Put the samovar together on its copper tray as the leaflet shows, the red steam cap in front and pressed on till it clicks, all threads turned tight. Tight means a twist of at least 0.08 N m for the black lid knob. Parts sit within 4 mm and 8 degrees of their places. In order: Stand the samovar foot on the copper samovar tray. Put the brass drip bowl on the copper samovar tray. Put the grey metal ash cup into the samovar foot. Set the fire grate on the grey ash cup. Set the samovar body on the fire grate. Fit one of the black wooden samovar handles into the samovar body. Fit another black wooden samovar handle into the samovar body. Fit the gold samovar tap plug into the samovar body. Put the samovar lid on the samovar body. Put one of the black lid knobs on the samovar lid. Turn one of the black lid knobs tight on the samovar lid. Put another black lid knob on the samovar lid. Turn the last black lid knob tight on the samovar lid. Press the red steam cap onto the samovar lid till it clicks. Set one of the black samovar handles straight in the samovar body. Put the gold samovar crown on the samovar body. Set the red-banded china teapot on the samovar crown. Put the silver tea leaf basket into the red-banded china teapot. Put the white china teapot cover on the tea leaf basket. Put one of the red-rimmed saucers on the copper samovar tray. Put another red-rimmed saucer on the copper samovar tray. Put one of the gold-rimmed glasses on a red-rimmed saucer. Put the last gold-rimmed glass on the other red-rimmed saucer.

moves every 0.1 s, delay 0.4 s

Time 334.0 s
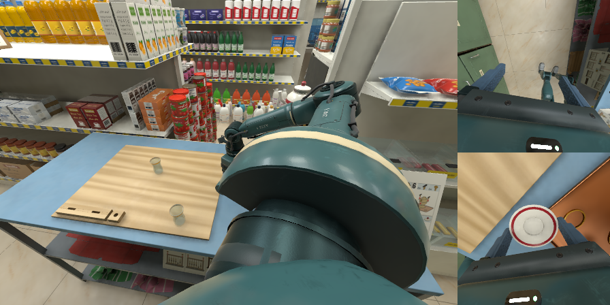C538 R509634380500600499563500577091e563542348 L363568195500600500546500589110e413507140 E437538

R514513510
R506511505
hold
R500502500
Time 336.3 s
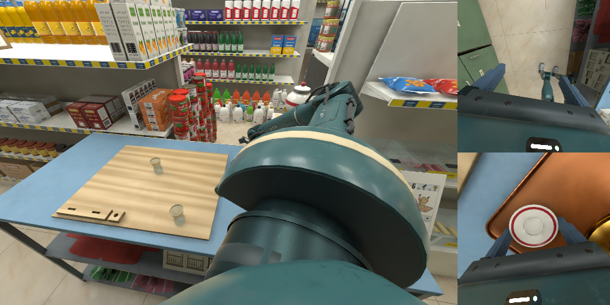C538 R528645393500600500564500577091e563542348 L363568195500600500546500589110e413506140 E437538

hold
R500500500500500500510
R500500500500500500509
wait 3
R500498500
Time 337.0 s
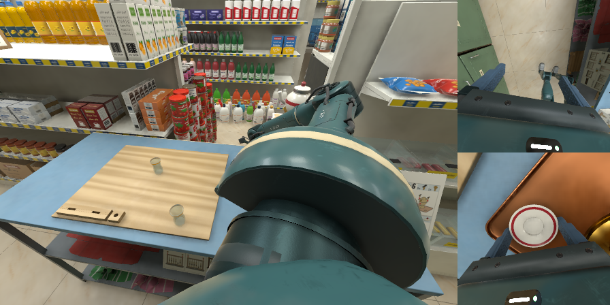C538 R528645393500600500564500577091e563542348 L363568195500600500546500589110e413506140 E437538

R500496501
R500491501
R500486501500500500462
R494479495500504500500
R484473487500510500500
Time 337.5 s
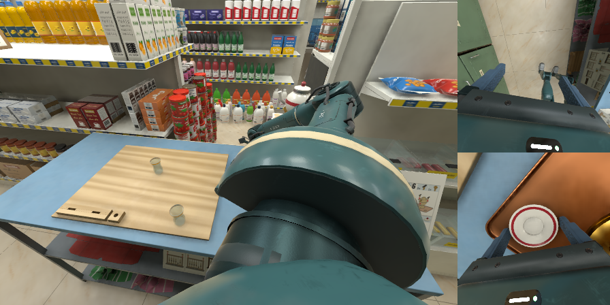C538 R528645393500600500564500577100e563542347 L363568195500600500546500589110e413506140 E437538

R472473477500515500500
R462478468500517500500
R456483462500519500500
R453488461499519500500
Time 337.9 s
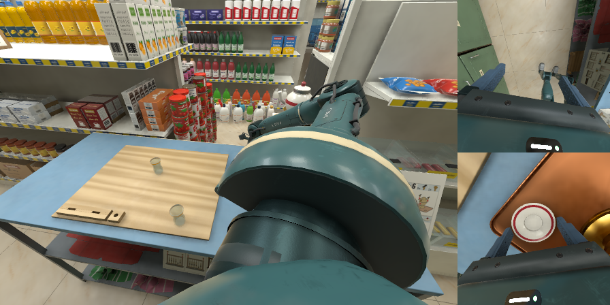C538 R528639392500600500565500576086e566540346 L363568195500600500546500589110e413506140 E437538

R453491461499519500500
R452492460499520500500
R453492460500520500500
R453493460500520500500
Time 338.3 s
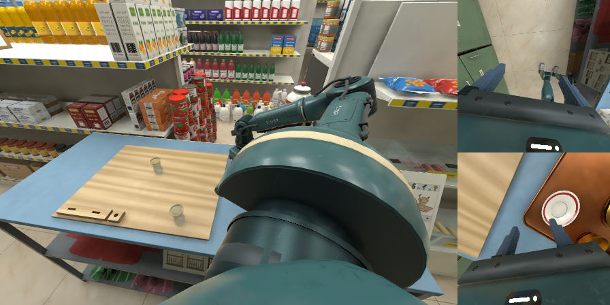C538 R513629380500600500581500558062e568538344 L363568195500600500546500589110e413506140 E437538

R452493460500520500500
R452493460499520500500
R454494461499519501500e457513515
R456495462500518501500
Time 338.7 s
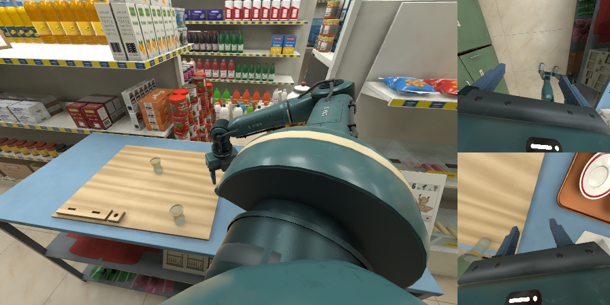C538 R493626363500600500594500533062e560541349 L363568195500600500546500589110e413506140 E437538

R461497468500516500500
R468501473499514500500
R477503481500510500500
R486505489500506500500
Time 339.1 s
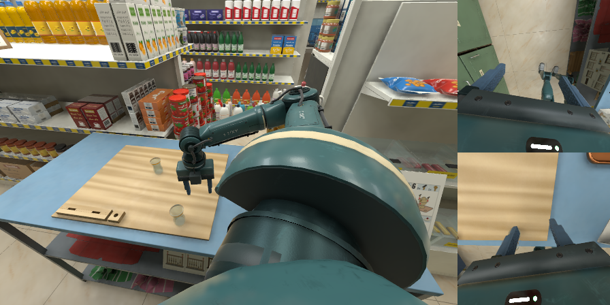C538 R475623349501600499600499509062e544548356 L363568195500600500546500589110e413506140 E437538

R494504495500503500500
hold
hold
hold
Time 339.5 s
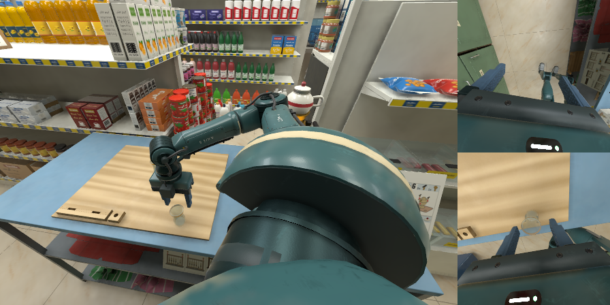C538 R459623335501600500599499486062e528552359 L363568195500600500546500589110e413506140 E437538

hold
R500504500499500501500
R500509500
R500511500
R500512499
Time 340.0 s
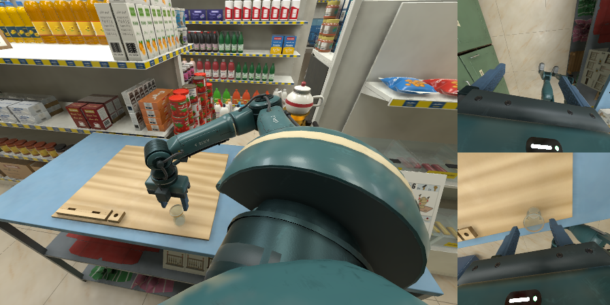C538 R457624334501600500599499484062e526553359 L363568195500600500546500589110e413506140 E437538

R500512499
R500512500
R500509500
R500506500500500500479
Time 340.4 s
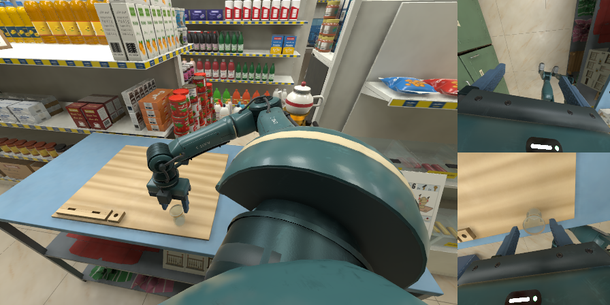C538 R457627334500600499599500483062e526554359 L363568195500600500546500589110e413506140 E437538

hold
hold
hold
hold
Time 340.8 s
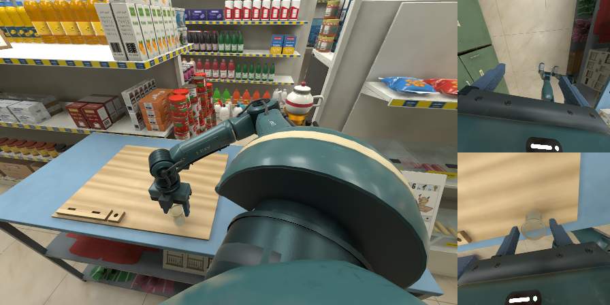C538 R457632334500600499599500484062e525555359 L363568195500600500546500589110e413506140 E437538

hold
R500499500500500500495
R500494500
R502488501
R512483507500502500500
R525480513500505500500
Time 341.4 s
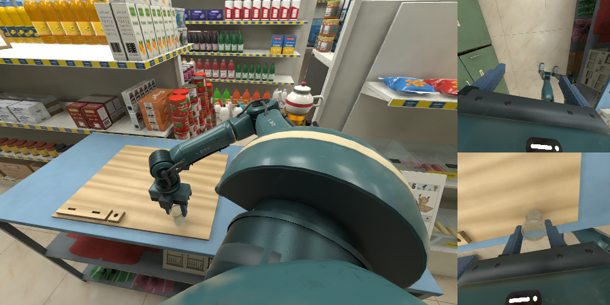C538 R457632334500600499599500484045e525556359 L363568195500600500546500589110e413506140 E437538

R539478520500508500500
R548478524500509500500
R552480526500509500500
R552480527500509499500
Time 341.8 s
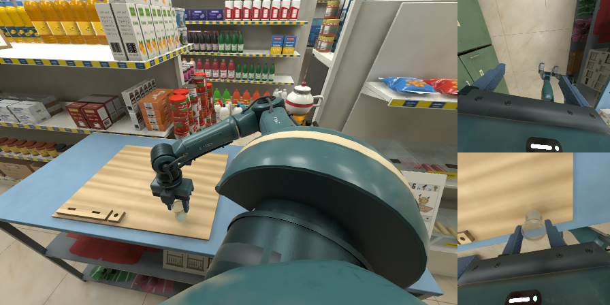C538 R459628335500600499598500483045e528554359 L363568195500600500546500589110e413506140 E437538

R552481527500509499500
R552481527500509499500e551484469
R552481527500509500500e545489466
R552482527500510500500
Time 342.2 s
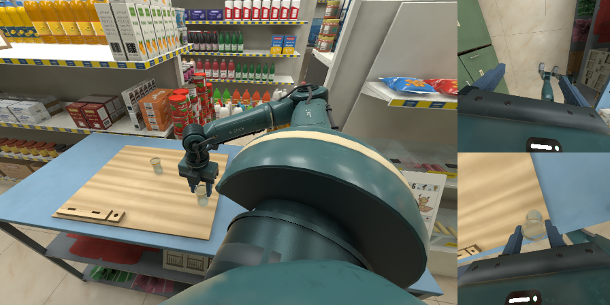C538 R480618346499600499595501469045e550545354 L363568195500600500546500589110e413506140 E437538

R554481526500510499500
R555481524500509499500
R555480522500509499500e525493466
R554480520500509500500e522496467
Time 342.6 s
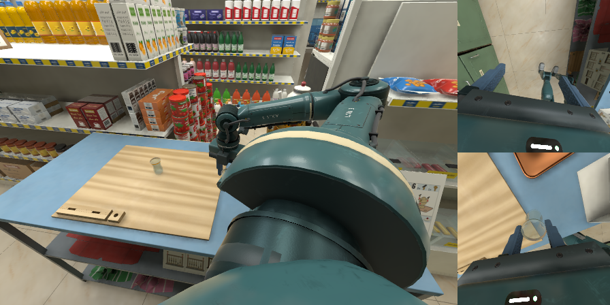C538 R502610357499600499590501457045e571538341 L363568195500600500546500589110e413507140 E437538

R555479519500509500500e519495468
R556479517500510500500e514495473
R556479515500510499500e512496475
R556479513500509499500e510496477
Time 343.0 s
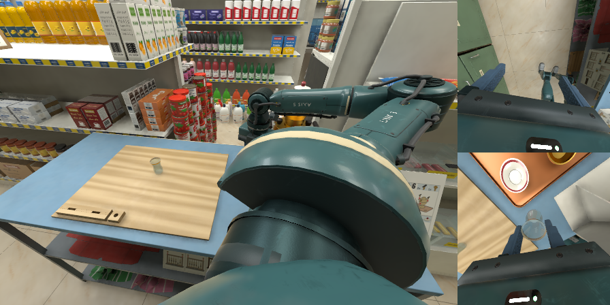C538 R525601367499600499583500445045e584533326 L363568195500600500546500589110e413506140 E437538

R557479511500509499500e508496479
R558478509500509500500
R558480508500509500500
R558483508500510499500
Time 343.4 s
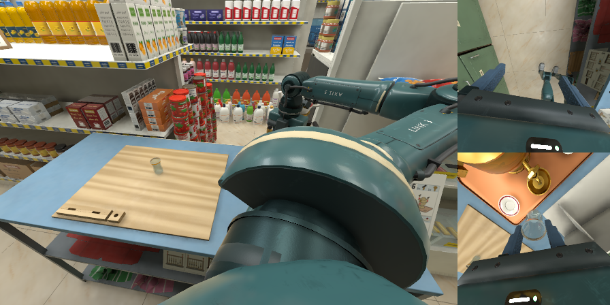C538 R549592374499600499575500433045e591532314 L363568195500600500546500589110e413506140 E437538

R559491508500510499500e502501494
R558503508501509499500
R551523507500509499500
R541540506500509499500
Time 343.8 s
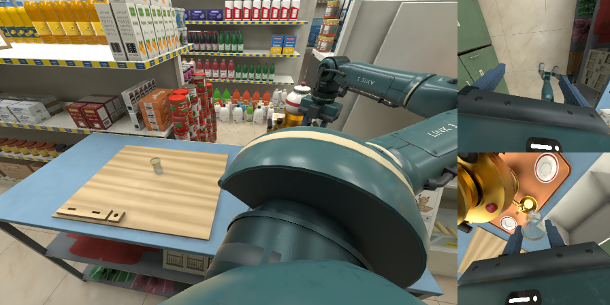C538 R574584377498600499565500424045e594530306 L363568195500600500546500589110e413506140 E437538

R526553504500509500500
R514559503501509499500e501528503
R505560502501509499500
R500556501500509500500
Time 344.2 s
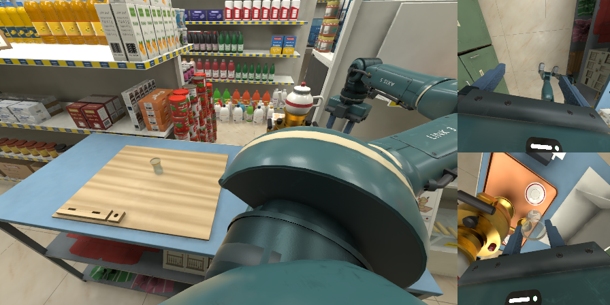C538 R596588380499600499554500416045e594532305 L363568195500600500546500589110e413506140 E437538

R499546500500507500500
R499536500500505500500
R500525500500504499500
R500515500
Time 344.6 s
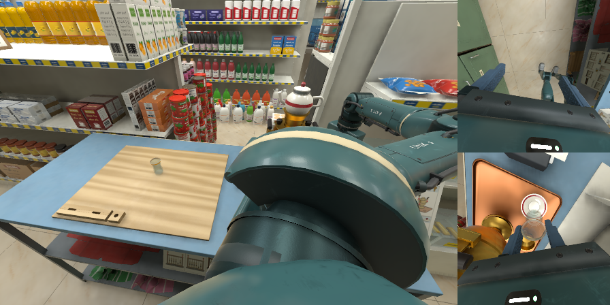C538 R602613381499600500542500409045e594542307 L363568195500600500546500589110e413507140 E437538

R499506500500501500500
hold
R500500500
hold
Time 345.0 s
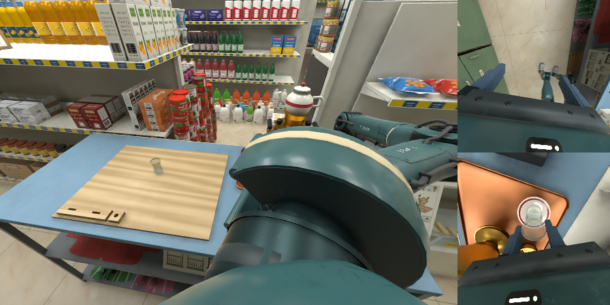C538 R602627381500600500535500406045e593549310 L363568195500600500546500589110e413507140 E437538

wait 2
R500501500501500500500
R500503501
R501504500e500506499
R500504500
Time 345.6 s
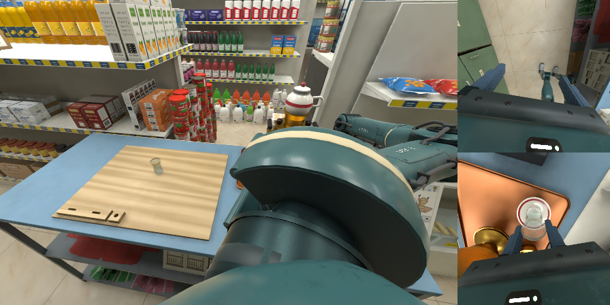C538 R602628381499600500535500406045e593549310 L363568195500600500546500589110e413507140 E437538

R500504500501500500500
R500505500
R500505500
R500504500
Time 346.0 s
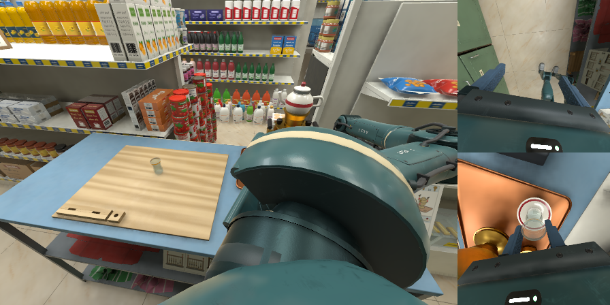C538 R602629381499600501535501406045e593550310 L363568195500600500546500589110e413506140 E437538

R500503500
R500503500
R500500500
hold
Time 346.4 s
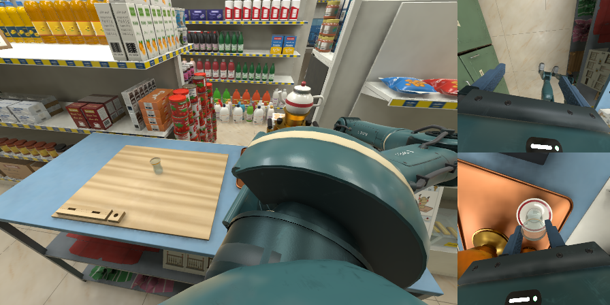C538 R602630381499600501535502406045e593551310 L363568195500600500546500589110e413506140 E437538

hold
hold
hold
hold
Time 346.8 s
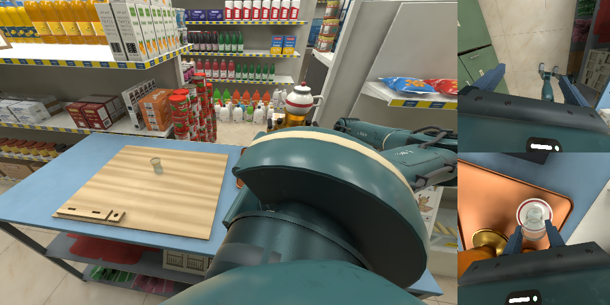C538 R602631381499600501535502406045e593552310 L363568195500600500546500589110e413506140 E437538

hold
R500500500500500500510
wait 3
R500499500
R500496500
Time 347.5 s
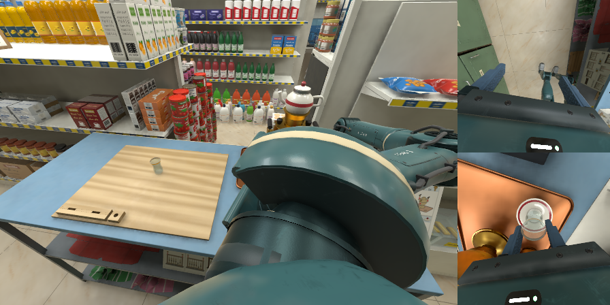C538 R602631381499600501535502406050e593551310 L363568195500600500546500589110e413506140 E437538

R500492500
R500486500
R500479500500499500507
R499468499500495499500
R496458499500490498500e504480492
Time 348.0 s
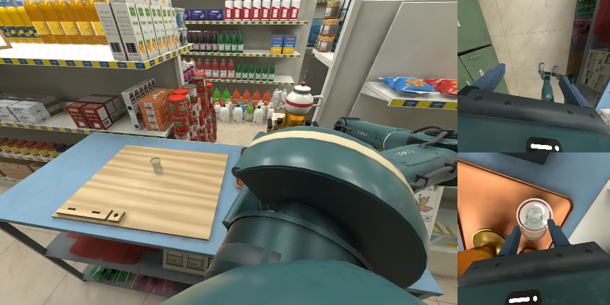C538 R602630381499600501535502406055e593551310 L363568195500600500546500589110e413506140 E437538

R488450497501486498500e504477488
R477449494501485498500e504477485
R463461490501484498500
R450477488501484498500
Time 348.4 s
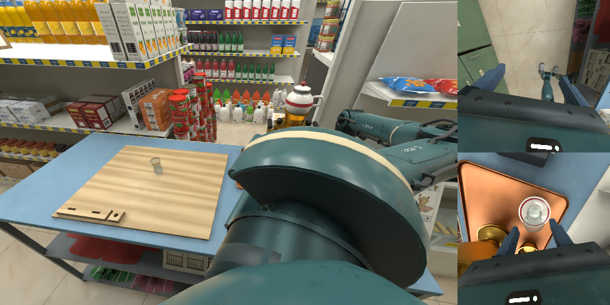C538 R602621381500600502538502407062e594546308 L363568195500600500546500589110e413506140 E437538

R442493489501484498500
R438504491502484498500e499497503
R437509495502483498500e497502512
R436509498502483498500e494503521
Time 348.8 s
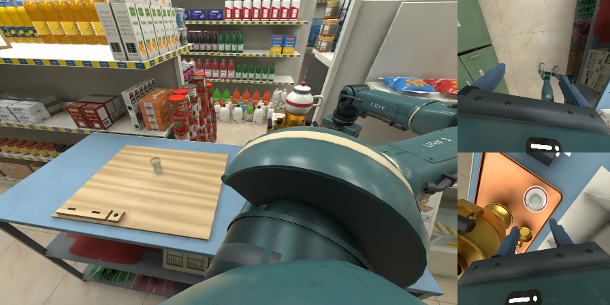C538 R593601379503600504557501418062e596537303 L363568195500600500546500589110e413506140 E437538

R437508502502484498500e489502531
R437508505502484499500e486502535
R436508508502484499500e482505540
R437508509503484499500e477506542
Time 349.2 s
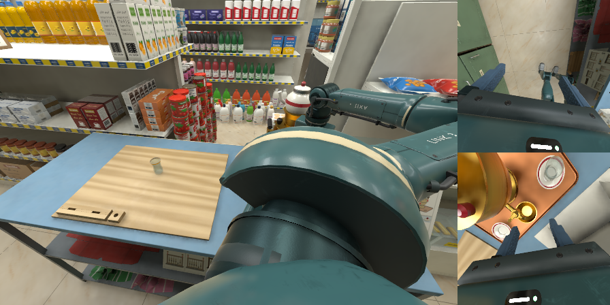C538 R567601375505600507575501433062e595534304 L363568195500600500546500589110e413506140 E437538

R437508510503484499500e473506543
R437508510503483499500e470508542
R437507512503484500500e464510542
R438508512503484500500
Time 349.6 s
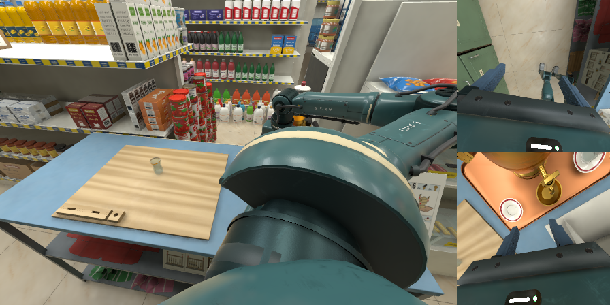C538 R541604377506599511588500453062e589535318 L363568195500600500546500589110e413506140 E437538

R438508511503484500500
R438508510503484500500
R438507511503484500500
R437508511503484500500
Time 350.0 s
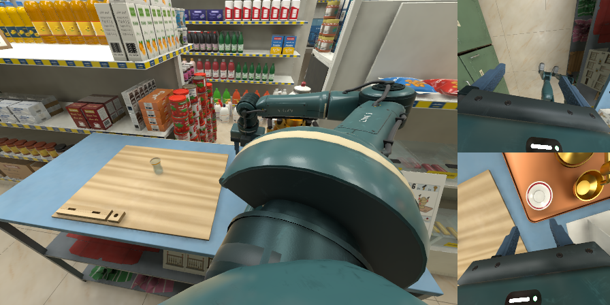C538 R514608381504599517597500475062e576539337 L363568195500600500546500589110e413506140 E437538

R437508511504484500500
R438507511504484501500
R437507511503484501500
R438508511503484501500
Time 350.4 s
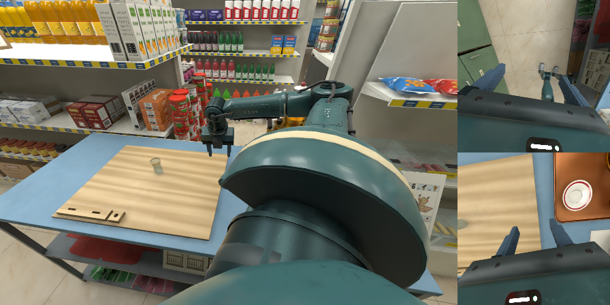C538 R492611386501598521600500495062e557543351 L363568195500600500546500589110e413506140 E437538

R437508510504484501500e446506505
R438508510504484501500e445505501
R439507511504484502500e446508497
R443510510503485502500
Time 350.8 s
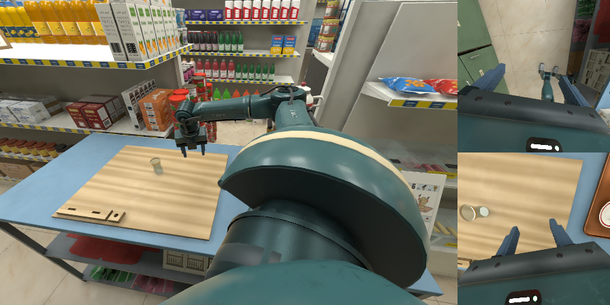C538 R462615391495597525598500522062e536548358 L363568195500600500546500589110e413506140 E437538

R453510509502488502500
R464510507502490502500
R477509505502493501500
R488508503501496501500
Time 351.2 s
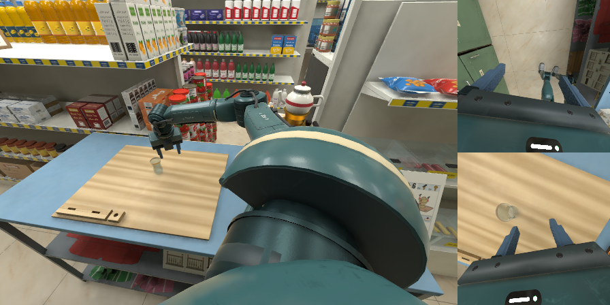C538 R438618395488596527591499542062e512551359 L363568195500600500546500589110e413506140 E437538

R496504502
hold
R501500501501500500500
hold
